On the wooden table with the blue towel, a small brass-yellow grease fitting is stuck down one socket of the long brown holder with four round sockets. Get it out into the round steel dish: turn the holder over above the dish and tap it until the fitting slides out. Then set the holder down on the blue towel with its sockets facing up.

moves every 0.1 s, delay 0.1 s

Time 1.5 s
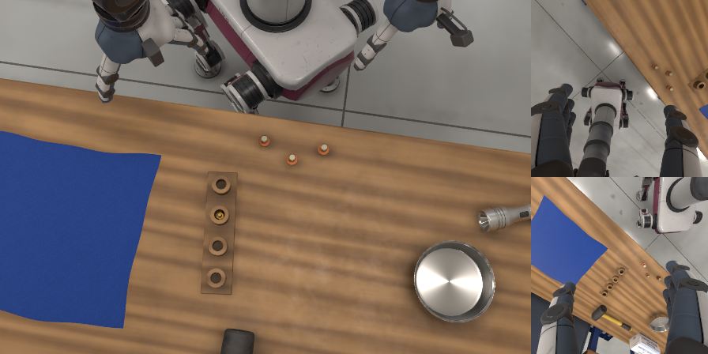C577 R461681335500600500580500559126t500425645i523574647m500574647r477574647e502586392 L555700356500600500420500440126t500576645i523426647m500426647r477426647e598619419

hold
R500503500 L500503500e503507499
R500510500e501510499 L500511500e508520497
R501519499e502518498 L501520500e511531496
R501524499e503522497 L501524499e511535495
R500524499e503523496 L500525499e510534495
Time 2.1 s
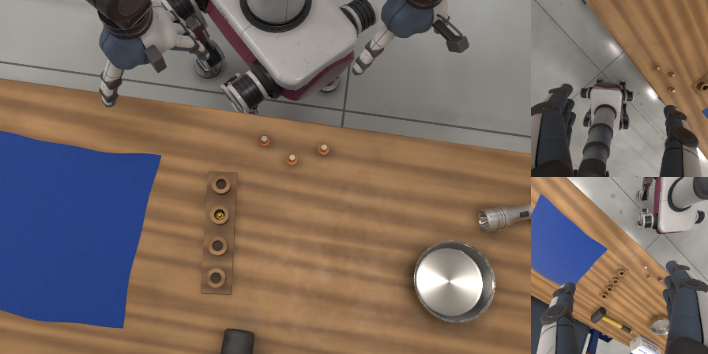C577 R461688335500600500580500560126t500425645i523574647m500574647r477574647e503592391 L555707356500600500420500440126t500576645i523426647m500426647r477426647e602630417

R500519500e503521499 L500519500e509529496
R500512501e502515501 L499511501e507521497
Le504510499
R499499501 L500499500
hold
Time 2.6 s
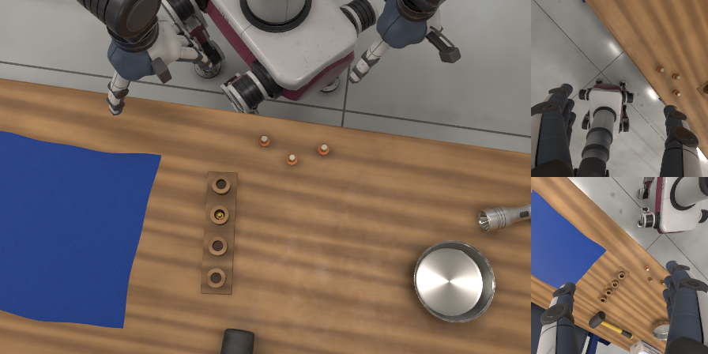C577 R461693335500600500580500559126t500425645i523574647m500574647r477574647e504599392 L555712356500600500420500440126t500576645i523426647m500426647r477426647e605639416

hold
hold
Ri500502499r500502499 L500501500
Ri500509496r500509496
Ri500514493r500514493
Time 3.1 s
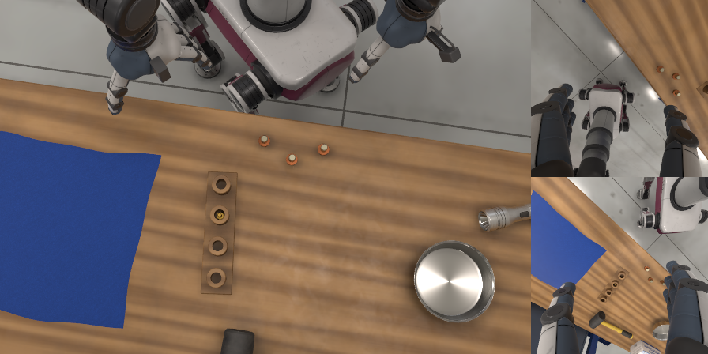C577 R461693335500600500580500560126t500425645i523576646m500574647r477576646e504599392 L555712356500600500420500440126t500576645i523426647m500426647r477426647e605639416

Ri500519489r500519489
Ri500515491r500515491
Ri500513491r500513491
Ri500509493r500509493
Ri500506495r500506495
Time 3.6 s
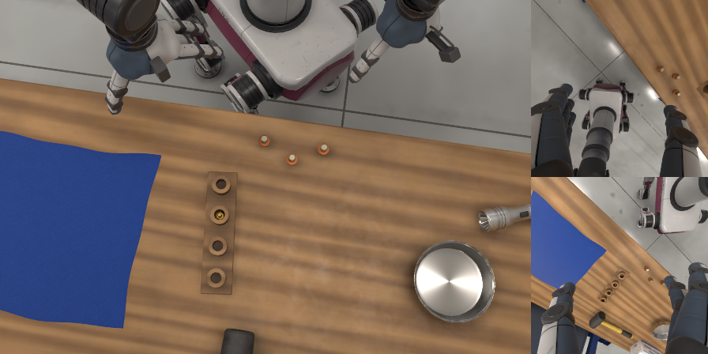C577 R461693335500600500580500560126t500424645i523599632m500574647r477599632e504599392 L555712356500600500420500440126t500576645i523426647m500426647r477426647e605639416

Ri500504497r500504497
R500501499500502500500t500508500m500493500
R501502498499505499500t500512500m500488500
R503505495497511498500t500511500m500489500
R505509491495520497500t500509499m500490499
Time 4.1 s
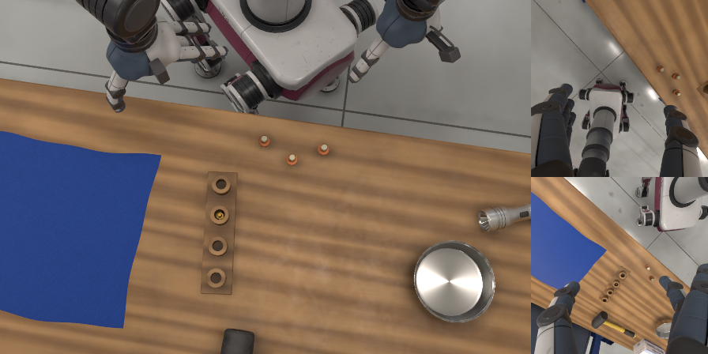C577 R461694334501600498585500553110t500435646i523603629m500562647r477603629e504599391 L555712356500600500420500440126t500576645i523426647m500426647r477426647e605639416

R506512487493528496500t500507499m500489499
R507515484493533494500t500506500m500489500e506506489
R508518483493535492500t500506500m500488500
R508520484492536490500t500507500m500487500
R508521484493536489500t500508500m500488500
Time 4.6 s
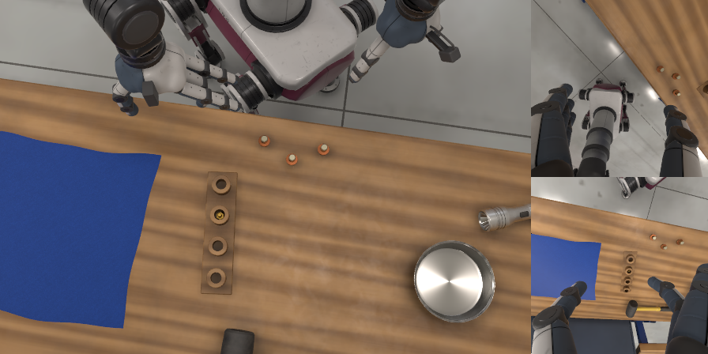C577 R465702326508598483600492497083t500444645i523603629m500545647r477603629e508603384 L555712356500600500420500440126t500576645i523426647m500426647r477426647e605639416

R508521484494536488500t500509500m500495500
R508522483494535487500t500509500m500495500
R507523484494534486500t500509500e491503482
R508524485495534484500t500509500e487502480
R508524485496534483500t500509500
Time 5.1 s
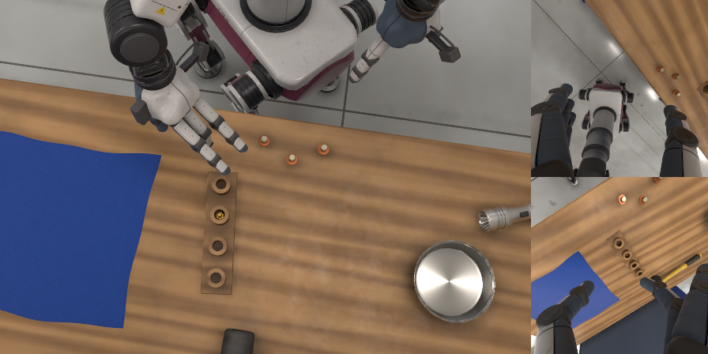C577 R470714317515593467573467441063t500456645i523603629m500537647r477603629e505606374 L555712356500600500420500440126t500576645i523426647m500426647r477426647e605639416

R508525485496533482500t500504500i500499501m500489499r500499501
R508526485496532481500i500499500m500499500r500499500
R507526486497532480500t500504499m500496499
R506526486498531479500t500503499i500501499m500504500r500501499
R507526487498530478500t500502500i500502498r500502498
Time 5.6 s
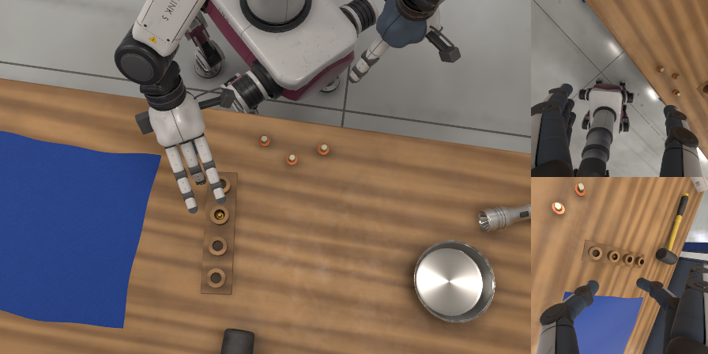C577 R474728309521585451513448416053t500462645i523599632m500532646r477599632e498612360 L555712356500600500420500440126t500576645i523426647m500426647r477426647e605639416

R506527487498530476500e483522468
R506527488499529475500i500504496r500504496e480523468
R506527489499528475500i500504496r500504496
R505526489500527474500
R504526490500526472500
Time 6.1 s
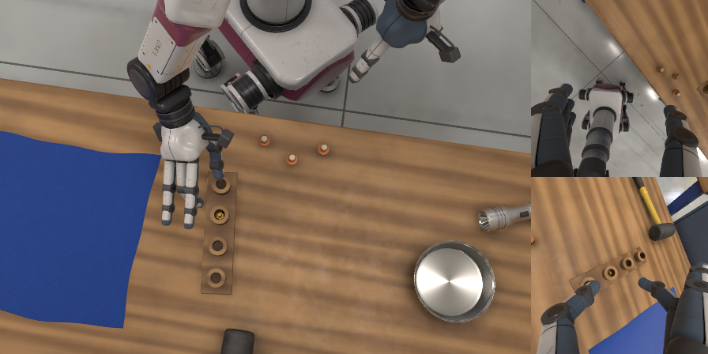C577 R477742302527573437447457427055t500462645i523599632m500535646r477599632e485624344 L555712356500600500420500440126t500576645i523426647m500426647r477426647e605639416

R504525492500524473500
R503523493501521475500
R503518495501517479500
R501512497501511486500
R501507499500506492500e490511494
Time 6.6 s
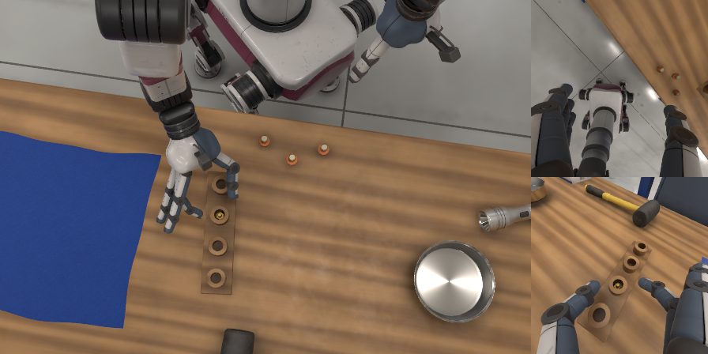C577 R478752299531562428413487452055t500462645i523599632m500535646r477599632e466637334 L555713356500600500420500440126t500576645i523426647m500426647r477426647e605639416

hold
R501500500500500499500
R500500500
hold
R500502499
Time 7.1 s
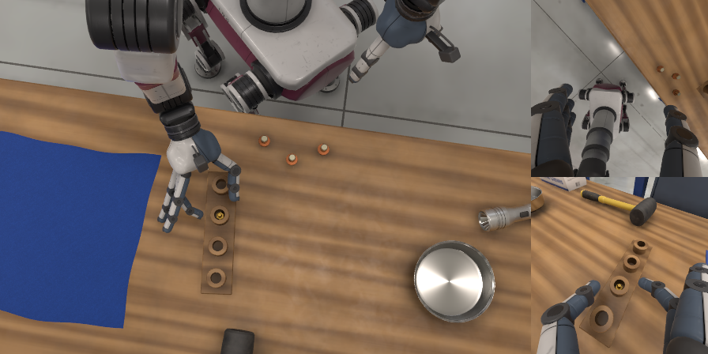C577 R479753298531561427412490454055t500462645i523599632m500535646r477599632e466638333 L555713356500600500420500440126t500576645i523426647m500426647r477426647e605639416

R501507497
R502514495
R502520493
R503521494501499500500
R502517496
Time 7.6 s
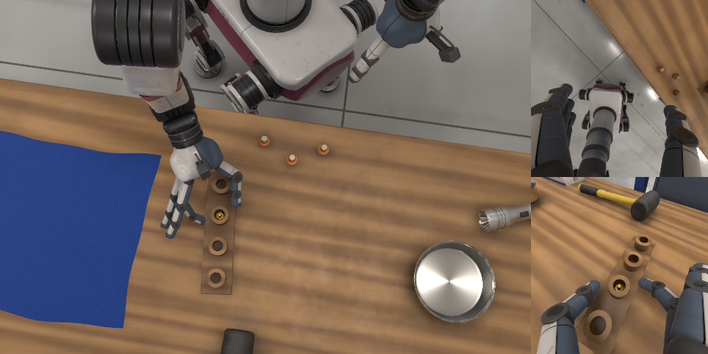C577 R480761296532561428412490453055t500462645i523599632m500535646r477599632e466646330 L555713356500600500420500440126t500576645i523426647m500426647r477426647e605639416

R501511499500500500500
hold
R500501500
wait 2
Rt500508500i500504497m500493501r500504497
Rt500512500m500489501
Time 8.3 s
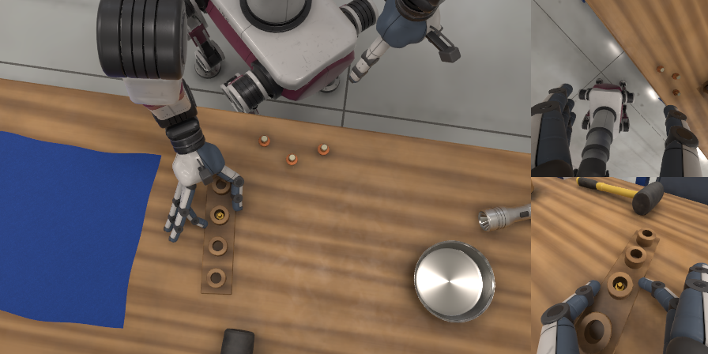C577 R480763295532561427412490453055t500462645i523599632m500535646r477599632e466648329 L555713356500600500420500440126t500576645i523426647m500426647r477426647e605639416

Rt500512500m500488500
Rt500513500m500488500
Rt500506498i500499500m500491497r500499500
Rt500511496i500496503m500481493r500496503
Rt500517493i500494505m500472487r500494505
